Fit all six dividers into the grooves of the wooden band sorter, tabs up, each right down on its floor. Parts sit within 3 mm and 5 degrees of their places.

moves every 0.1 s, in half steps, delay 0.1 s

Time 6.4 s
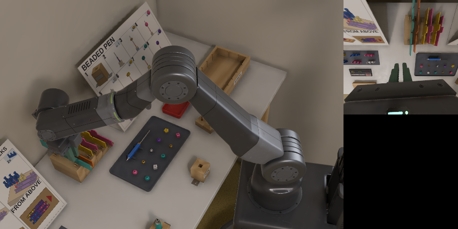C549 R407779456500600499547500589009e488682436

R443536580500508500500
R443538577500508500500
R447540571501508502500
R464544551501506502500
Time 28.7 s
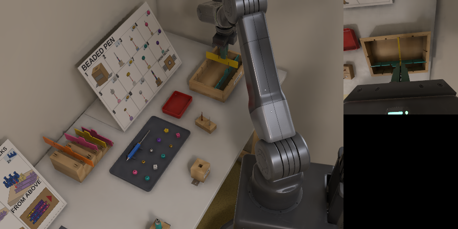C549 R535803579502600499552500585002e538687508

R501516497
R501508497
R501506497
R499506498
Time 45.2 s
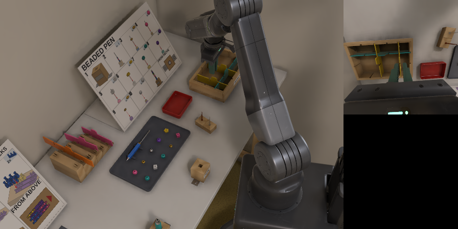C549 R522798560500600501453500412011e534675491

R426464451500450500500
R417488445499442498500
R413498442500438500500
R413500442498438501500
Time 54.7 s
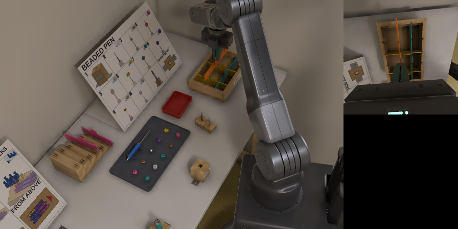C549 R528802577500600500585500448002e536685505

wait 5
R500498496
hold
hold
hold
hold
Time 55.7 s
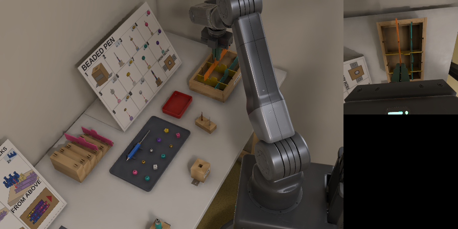C549 R528802577500600500585500448002e536685505

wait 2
R499512498498500501500
R499524498495500503500
R501522497
R501514497
R501508497
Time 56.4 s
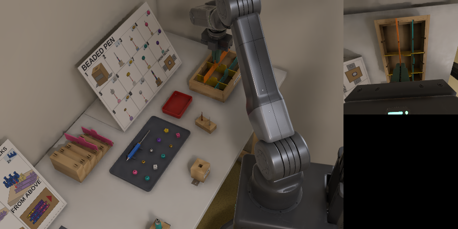C549 R528806577499600497585500448002e536688507

R502506499
R503504501
R503502501
R502504499
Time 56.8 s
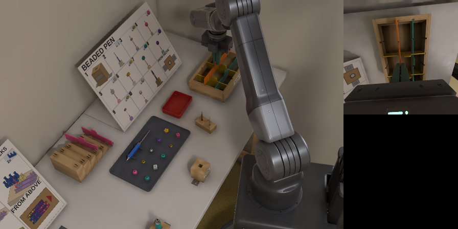C549 R528807577499600498585500448002e535689508

R500508500
R499510498502500499500
R499510498504500498500
R498514496504500500500
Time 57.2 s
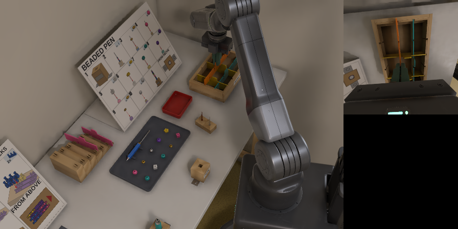C549 R528809578499600498585500447002e535690509

R501518497
R499518498502500499500
R499518498
R499514498
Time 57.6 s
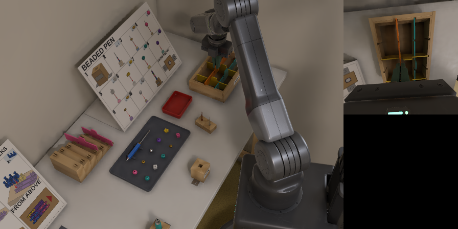C549 R528814577500600500585500447002e534692510

R499512498
hold
hold
R499504498500500500515
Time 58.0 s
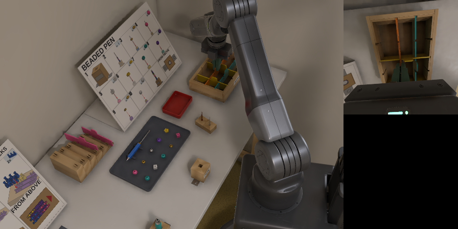C549 R528815577500600500585500447002e534692511

R499504498500500500509
hold
hold
hold
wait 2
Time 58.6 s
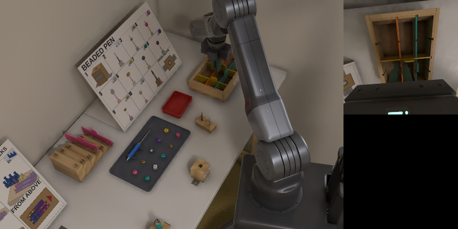C549 R528816577500600500585500447011e534693511

hold
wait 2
R501474497
R500446496
R489426488500494500500
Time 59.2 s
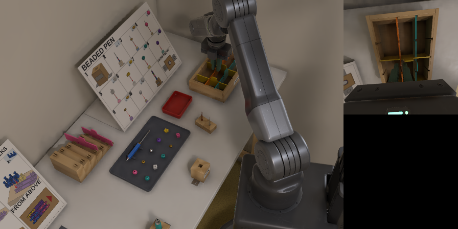C549 R528812577500600500585500447011e534689508

R474420477500488500500
R453440457500480500500
R433470441500472500500
R421488435500468500500
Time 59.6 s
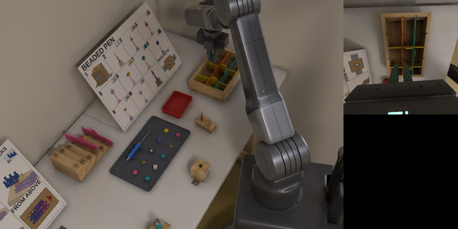C549 R522799572500600500590500455011e533682500

R421496435500466500500
R422500433498466501500
R422498433498466501500
R422498433500466500500
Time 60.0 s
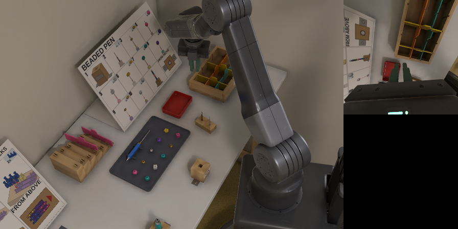C549 R502798556500600500599500483011e523677489

R422498433500466500500
R422498433499468503500
R422498433499468503500
R422498433500466500500
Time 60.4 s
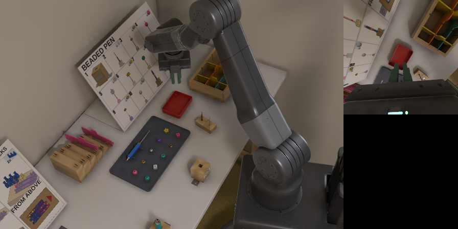C549 R486798543500600500600500506011e517676482

R422498433500466500500
R422500433498466501500
R422500433498466501500
R422498433501468502500
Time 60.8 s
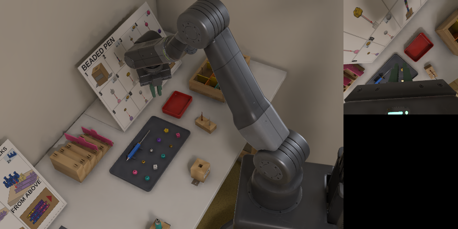C549 R466798527500600500594500535011e507677472

R422496433501468502500
R422498433500466500500
R422500433498466501500
R422498433498466501500
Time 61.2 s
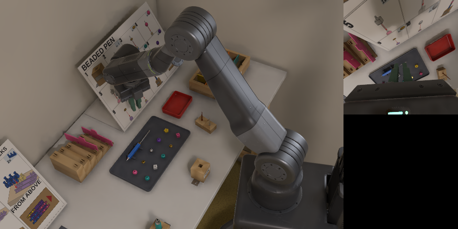C549 R450798514500600500583499555011e501678466

R423498435500466500500
R423498435500468500500
R421500435499468503500
R417498442499468503500
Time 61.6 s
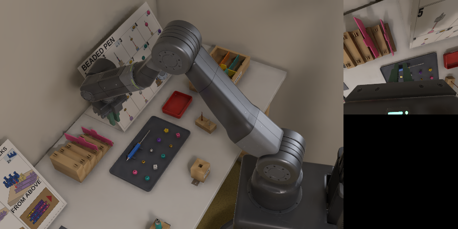C549 R432798499501600500566499575011e493682458

R412498454500470500500
R410502484500480500500
R415508511498488501500
R440520520
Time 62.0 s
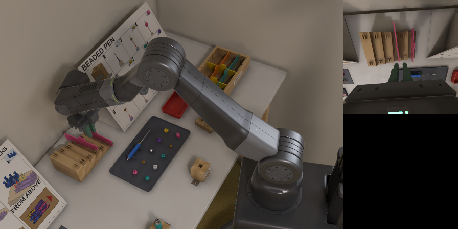C549 R413798490500600500549500587011e483690454

R468532517
R489522508501500502500
hold
hold
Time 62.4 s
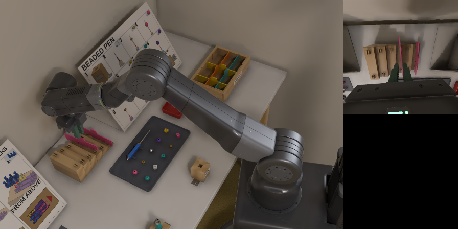C549 R404803493500600499547500588011e476700456

hold
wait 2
R503498501
hold
hold
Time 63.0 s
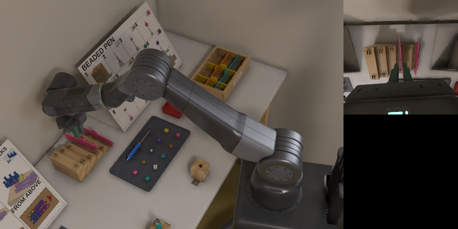C549 R404803493500600500547500588011e476699456

hold
R503512501
R504526500
R504532500
R503528501
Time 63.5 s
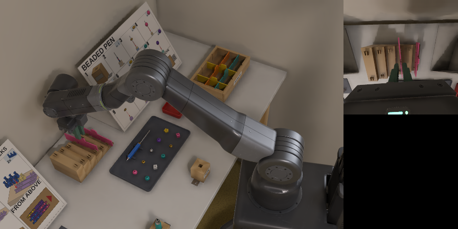C549 R404806494500600500547500588011e475701457

R502520499
R502512499
hold
hold
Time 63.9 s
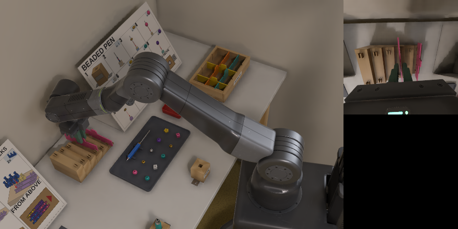C549 R404811494500600500547500588011e474703457

R502498499500500500489
hold
hold
hold
hold
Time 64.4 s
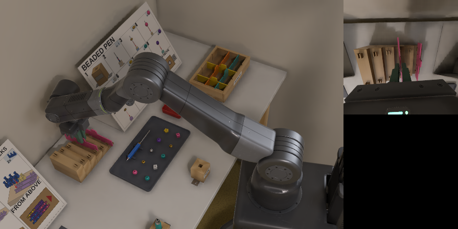C549 R404811494500600500547500588002e474703457

hold
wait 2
R502474499
R502446499
R502414499
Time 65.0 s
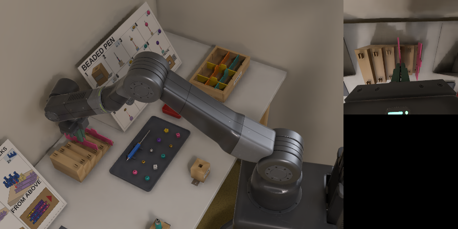C549 R404807494501600500547500588002e475701457

R509398495
R536416479
R566446463
R591472466
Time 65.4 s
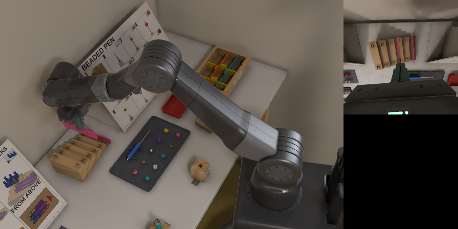C549 R412789489500600500547500588002e486687453

R602490483
R603498511500502500500
R599500538
R595500556
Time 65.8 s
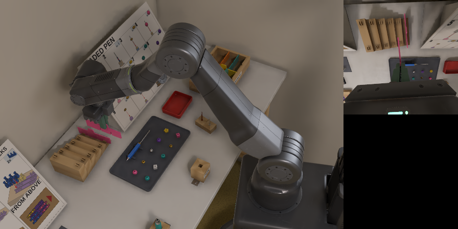C549 R431788490499600500548500588002e496677451

R590498563
R586498568
R583498572502502499500
R581498573
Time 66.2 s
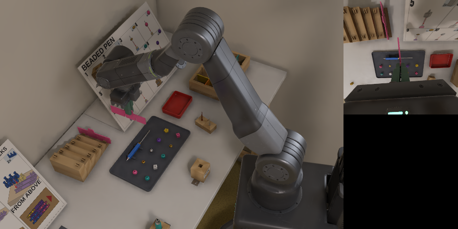C549 R451788504499600500548501588002e507672458

R581498573
R581498573499502498500
R581500573
R579500573502502499500
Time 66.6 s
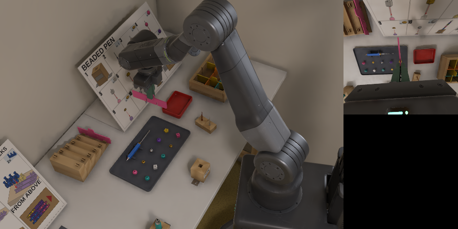C549 R469788521500600499549501587002e514670466

R581498573
R581496573
R581498573500502500500
R581500573
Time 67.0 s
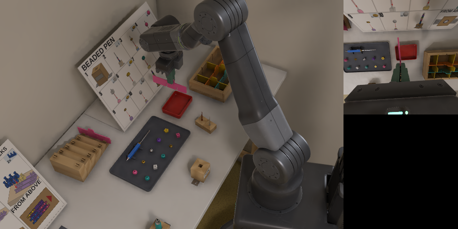C549 R489788540499600499550501587002e523671477

R581498573502502499500
R580496571
R580498571
R581498573
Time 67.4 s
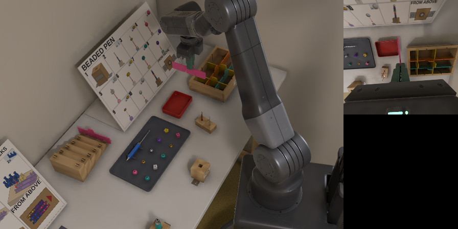C549 R505788554499600500551501586002e528672484

R581498573502502499500
R580500571
R578498572500502500500
R578500572
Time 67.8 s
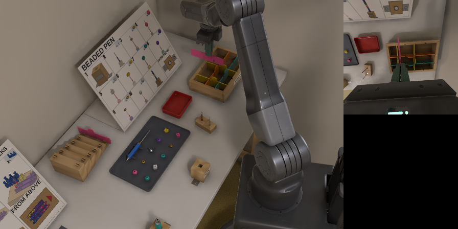C549 R523788571500600500552500586002e535677494

R578506570
R568524561502502499500
R554544546
R530556527
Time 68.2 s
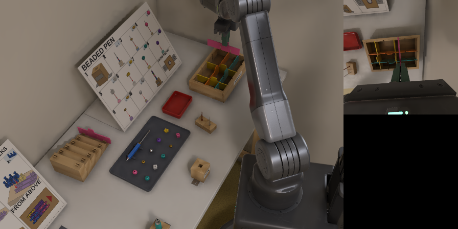C549 R539792586500600499553501585002e542684505

R515554510
R504532503
R501510497
hold
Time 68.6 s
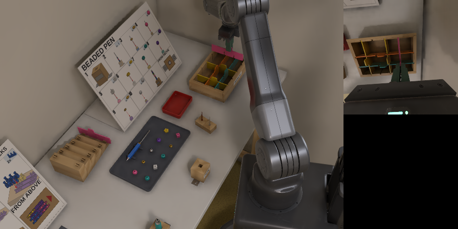C549 R542802589500600500553500585002e543691512

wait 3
R499498498
R498498496
hold
hold
